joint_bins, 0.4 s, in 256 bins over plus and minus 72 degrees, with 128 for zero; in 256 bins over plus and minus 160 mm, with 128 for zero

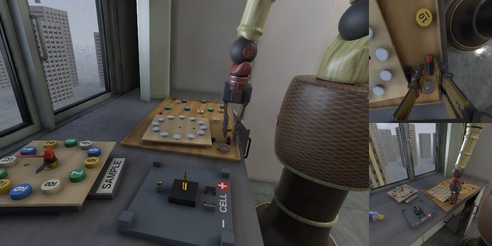R joints -30 14 47 108 0 11 -68, 367 199 46, 0 0 -100, -99 -14 0, 19. Torso joints 263. Base. Camera 300 835 334, 34 -86 -39, -92 -38 5

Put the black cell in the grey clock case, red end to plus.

128 130 129 127 128 126 128 36 128 128 128 128
